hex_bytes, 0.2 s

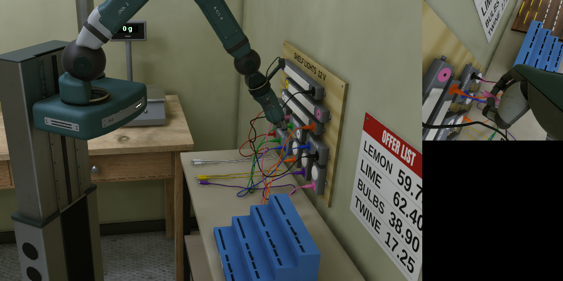R 235 541 1378, 43 62 66, 20 64 -74, 0, tips 19 36 106, 19 56 107, 6 45 62. Base. Camera 854, 1 41 91, 100 -2 0

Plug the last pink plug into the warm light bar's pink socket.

9977D98797DF8068A1FFF800800800800800800800800800800800800
